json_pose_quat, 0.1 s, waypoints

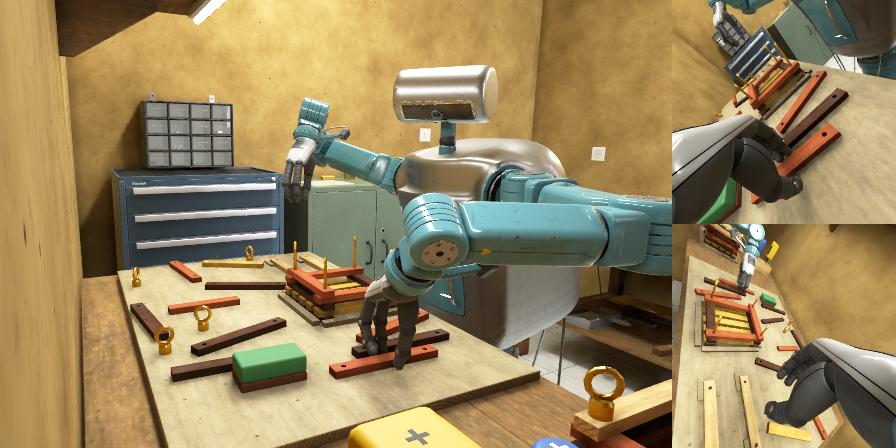R 447 -159 198, 0 0 -100, 69 73 0, 35, tips 15 22 124, 21 72 125, 4 72 125. L 479 375 37, 0 0 -100, -11 99 0, 33, tips 15 -23 124, 21 -71 125, 4 -72 125. Base. Camera 788 960 338, -35 -92 -18, -93 36 1
{"right": {"position": [0.447, -0.159, 0.198], "rotation": [0.000, 0.370, 0.929, 0.001], "gripper": 0.035, "thumb": [0.015, 0.022, 0.124], "index": [0.021, 0.072, 0.125], "middle": [0.004, 0.072, 0.125]}, "left": {"position": [0.479, 0.375, 0.037], "rotation": [0.000, 0.057, -0.998, 0.001], "gripper": 0.033, "thumb": [0.015, -0.023, 0.124], "index": [0.021, -0.071, 0.125], "middle": [0.004, -0.072, 0.125]}, "base": [0.000, 0.000, 0.000]}

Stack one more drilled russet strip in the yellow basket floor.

{"right": {"position": [0.447, -0.158, 0.199], "rotation": [0.001, 0.364, 0.931, -0.001]}, "left": {"position": [0.478, 0.383, 0.037], "index": [0.021, -0.070, 0.125]}}
